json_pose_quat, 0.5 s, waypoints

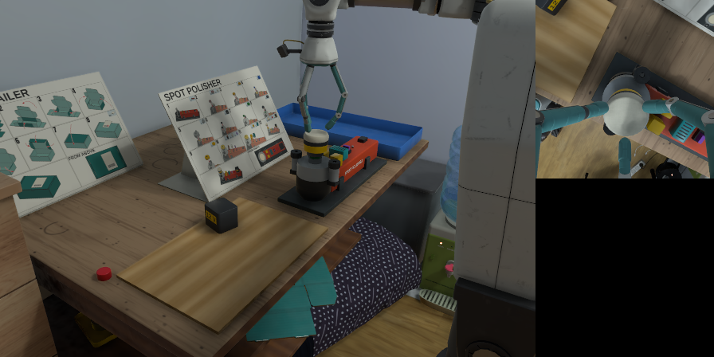R 495 -413 956, 0 1 -100, -1 -100 -1, 47, tips 0 -29 200, 27 15 200, -26 15 200. Base. Camera -3 469 1297, 53 -73 -44, -81 -59 0
{"arm": {"position": [0.495, -0.413, 0.956], "rotation": [0.003, -1.000, 0.003, 0.001], "gripper": 0.047, "thumb": [0.000, -0.029, 0.200], "index": [0.027, 0.015, 0.200], "middle": [-0.026, 0.015, 0.200]}, "base": [0.000, 0.000, 0.000]}

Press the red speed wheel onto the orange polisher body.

{"arm": {"position": [0.548, -0.243, 0.921], "rotation": [0.001, -0.995, 0.095, -0.001], "gripper": 0.040, "thumb": [0.000, -0.026, 0.200], "index": [0.023, 0.013, 0.200], "middle": [-0.023, 0.013, 0.200]}, "base": [0.000, 0.001, 0.000]}
